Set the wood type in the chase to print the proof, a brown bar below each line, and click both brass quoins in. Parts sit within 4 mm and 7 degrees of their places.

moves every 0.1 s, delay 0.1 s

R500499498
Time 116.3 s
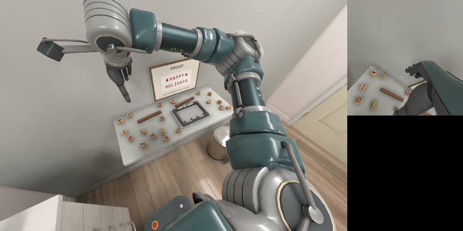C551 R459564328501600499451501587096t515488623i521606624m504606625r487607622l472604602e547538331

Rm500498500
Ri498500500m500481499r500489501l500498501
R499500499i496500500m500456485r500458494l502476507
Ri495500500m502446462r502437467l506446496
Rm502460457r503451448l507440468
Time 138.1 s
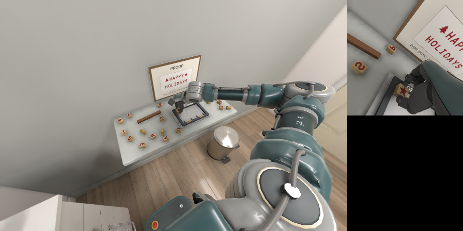C551 R508627362500600500454500589011t515528624i515563625m506545563r490542556l478541551e595560310

R499502499
R500503499
hold
R500499499
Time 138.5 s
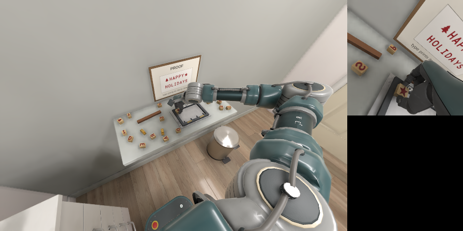C551 R508627362500600500453499589011t515528624i515563625m506545563r490542556l478541551e595560310

hold
hold
hold
hold
hold
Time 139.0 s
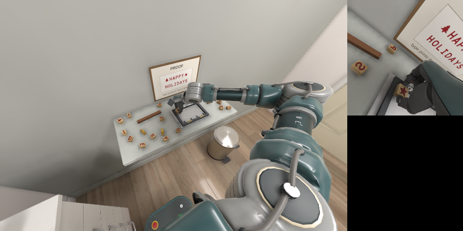C551 R508627362500600500454500589013t515527624i515564625m506545563r490542556l478541551e595560310

Rt500509498i501492498
Rt500503499i500497499
Rt500499500i500501500
Rt500499500i500501500
Rt500498500i500502500
Rt500498500i500502500
Rt500497500i500503500
Rt500498500
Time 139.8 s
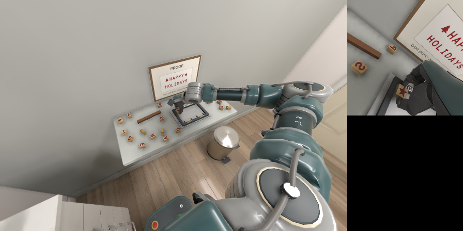C551 R508627362500600500454500589016t515524624i515567625m506545563r490542556l478541551e595560310

hold
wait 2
R499498498
R499495498
R500492498i500501500m500499503r500499502l500499502
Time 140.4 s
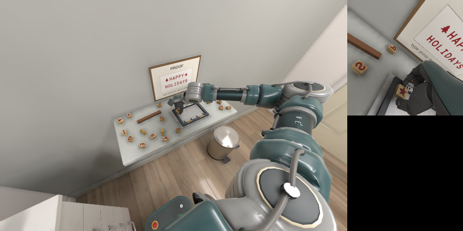C551 R508627362500600500454500589018t515523624i515568625m506545563r490542556l478541551e595560310

R501490499500501500500m500499506r500499504l501497503
R508488502500507500500t500501500m500500506r500499503l500498505
R517487506500515500500m500501505r500499506
R531489513500527500500m500501504l500500502
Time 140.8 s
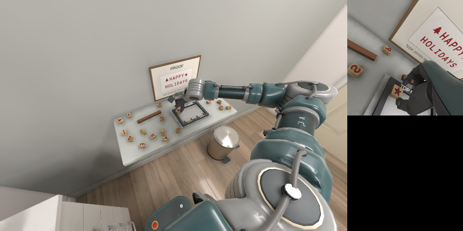C551 R511622364500600500463500593018t515524624i515569625m506544569r490541561l478539556e597559309

R543492519500538500500m500500502r500500504l501500502
R551496521500545500500m500500502r500500502
R553497522501547500500m500500502r500500502l501500502
R554499523501547500500
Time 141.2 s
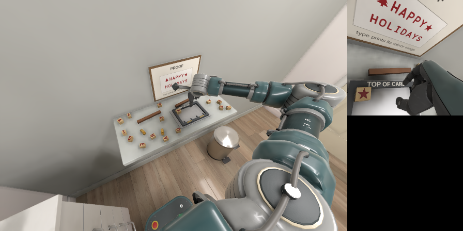C551 R531620373499600500523500597018t515524624i515569625m507544572r490540565l479539558e598559307

R553500523500547499500m500500501l500500501
R549503521500544499500m500499501l500500501e491499510
R543505518500539499500
R532507513500529499500
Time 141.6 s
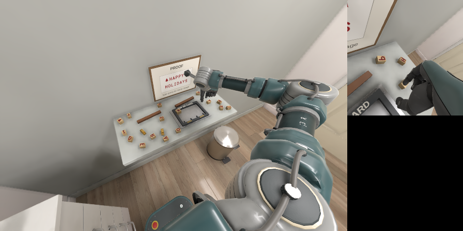C551 R552621383499600500576500565017t515524624i515569625m507544574r490540566l479539559e595559310

R520509507500518500500
R509506503500508500500
R502501500500503499500
R499499498
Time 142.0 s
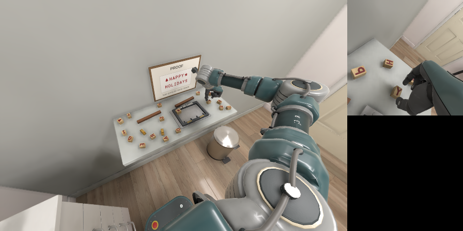C551 R558624385499600500586500551017t515524624i515569625m507543574r490540566l479539560e593560312

hold
R500500499
R501505500
R501510500
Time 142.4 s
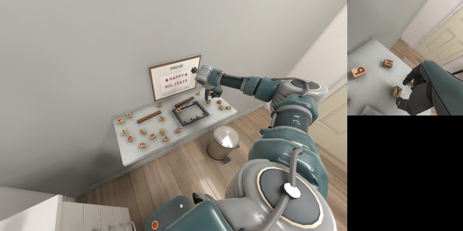C551 R558625385500600500586500551017t515524624i515569625m507543574r490540566l479539560e593560312

R500512500
R499511499
R499507499
hold
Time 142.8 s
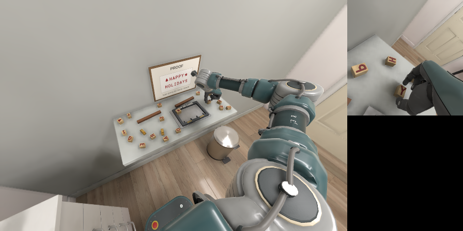C551 R558630385500600500586500550017t515524624i515569625m507543574r490540566l479539560e592562313

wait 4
R500498499
hold
hold
hold
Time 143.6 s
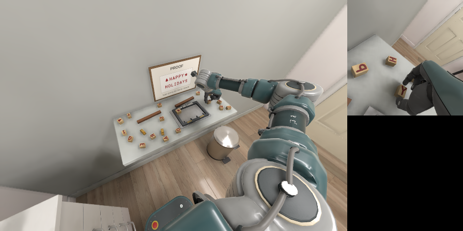C551 R558629385500600500586500551017t515524624i515569625m507543574r490540566l479539560e592562313

R499500498t500505500i500495500
R499501498
Rt500505500i500495500
Rt501500500i500499500
R500496498t501504499i501495499r500500499
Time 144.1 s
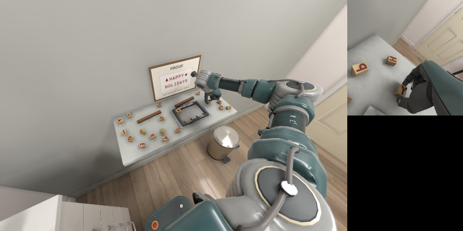C551 R558630385500600500586500551012t515528625i515566626m507543574r490540566l479539560e592562313

R500492498t501509497i501490497m500500497r500500497l500500498
R500487498t501512497i502488497l501500497
R498483498t500511497m500500497r500500497
R493480496500494500500m500500497r500500497l501501497
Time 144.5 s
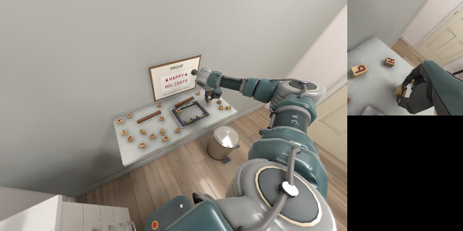C551 R558625385500600500586500551010t515529624i516564626m507544571r490540563l479539557e593561312

R484479492500485500500m500500497r500500497
R472484485500472500500t501511497m500500497r500500497l500500498
R460491481500461500500m500500497r500500497l500500498
R454496478500455500500
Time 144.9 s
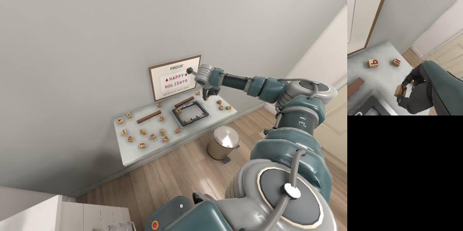C551 R547619380500600500561500579010t515529624i516565626m507544567r490540559l479539554e597559308

R452497477500453500500m500500497r500501498l500501498
R451499477500453500500
R452501478500454500500e506496496
R455503479500456501500i501488496m500501498r499501499l500501499
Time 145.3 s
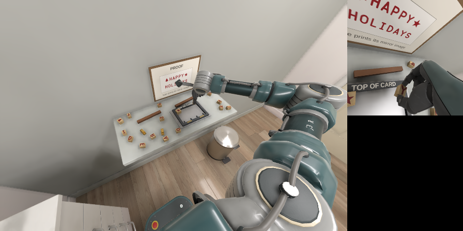C551 R527619371501600500498500600010t515529624i516565626m507544564r490541558l479540552e600559306

R459504481500460501500
R470507485500471501500
R481507491500482501500t502511497i501489497r500501499l500501499
R492504495499492500500
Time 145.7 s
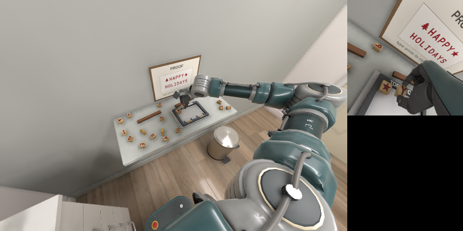C551 R514621365500600501455499589011t515529624i515564625m507545563r490542557l478542551e599559306

hold
R499499499500500501500
hold
R500500499
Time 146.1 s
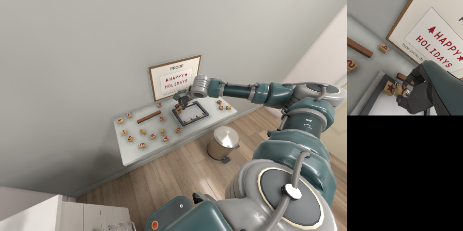C551 R513621364499600500453500588011t515529624i515564625m507545563r490542556l478542551e599559306

hold
R501500500500499500500
R502501500
R502503500500499499500
R500504499
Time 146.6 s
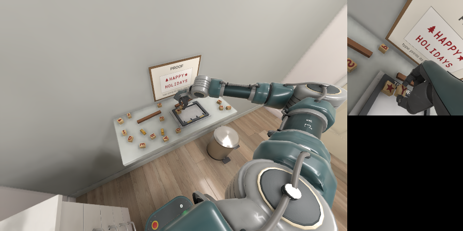C551 R514622365499600500452500588011t515529624i515564625m507545563r490542556l478542551e599559306

R499505499
R499505498
R500505498
R500505498
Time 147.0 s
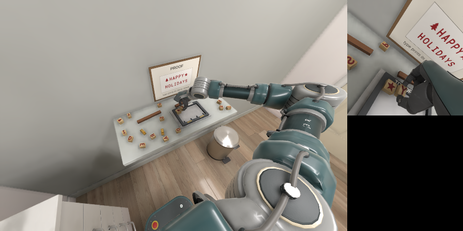C551 R514624365500600500452500588011t515529624i515564625m507545563r490542556l478542551e599559306

R500505499
R499505499
R498504499
R497503499
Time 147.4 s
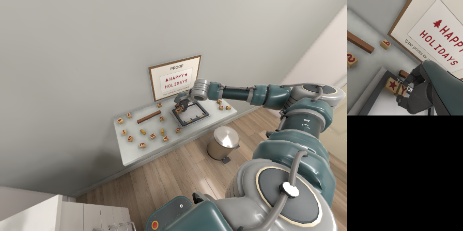C551 R514627365500600500452500588011t515529624i515564625m507545563r490542556l478542551e598560307

Rt500511498r500501500
R498501498
R499501498
hold
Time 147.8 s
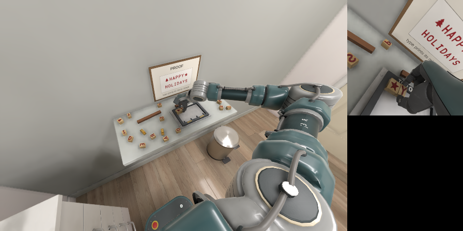C551 R513627365500600500452500588011t515529625i515564625m507545563r490543556l478542551e598560307

hold
Rt500506498i501494498
Rt500501500i500499500
Rt500499500i500501500
Rt500499500i500502500
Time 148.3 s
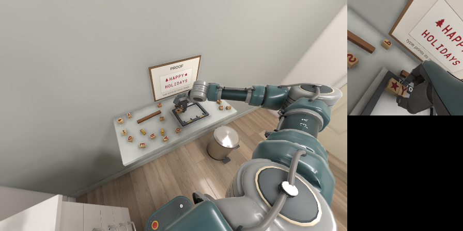C551 R513627365500600500452500588013t515527625i515564625m507545563r490543556l478542551e598560308

Rt500499500i500503500
Rt500498499i500504500
Rt501497500i500505501
Ri500505501
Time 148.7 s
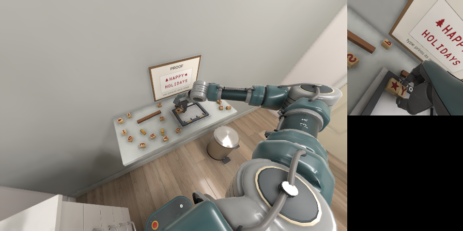C551 R513628365500600500452500588016t515525624i515566625m507545563r490543556l478542551e598560308

Rt500499500i500505501
R500498499i500505501
R500495499i500505501
R499492499i499503500
R498489499500502501500i500499499m500499505r500498503l500498503
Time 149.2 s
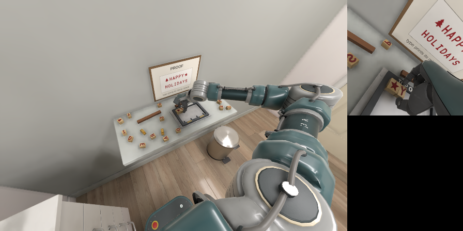C551 R513626365500600500452500588020t515524624i515572626m507545563r490543556l478542551e598560307

R495488500499507502500i500497499m500498507r500499503l501497505
R488490503498516505500m499499509r500498507l501498506
R480493506498527509500i500499500r500499505
R475495508498536511500m500500502r500500503l500500504e476503522
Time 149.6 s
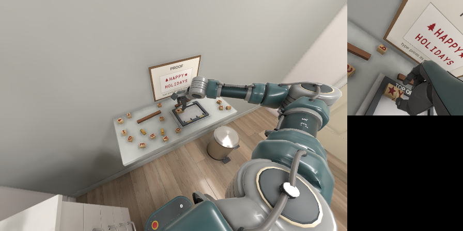C551 R510622366494600498467500594018t515524624i515570625m506543571r490541562l479539556e594560311

R471496508499541513500m500501502r500500502l500500502e468506526
R470497508502543514500r500500502e463507527
R470499507504543514500l501500501
R469499506506543513500m500500501r500500502
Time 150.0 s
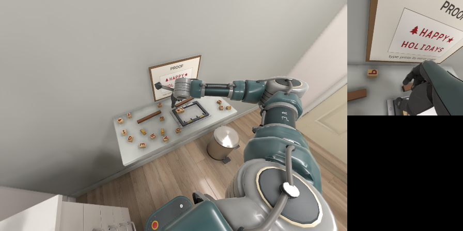C551 R497621370477597507526500597018t515524624i515570625m506543573r490541565l478539559e580563322

R468501505507543512500
R469502505508541511500
R472503505509537509500e444515515
R478505503508529506500
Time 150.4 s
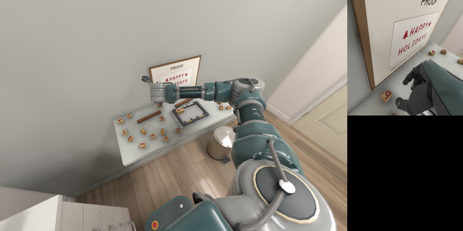C551 R484622374472590532576501565018t515524624i515570625m506543574r490541566l479539560e556571330

R486506502506519503500
R493507500503511501500
hold
hold
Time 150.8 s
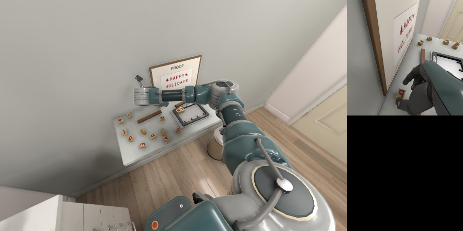C551 R480624376479587545590500543018t515524624i515570625m506543574r490541566l479539560e547574331

hold
R500505500501499500500
R500510501
R500513500
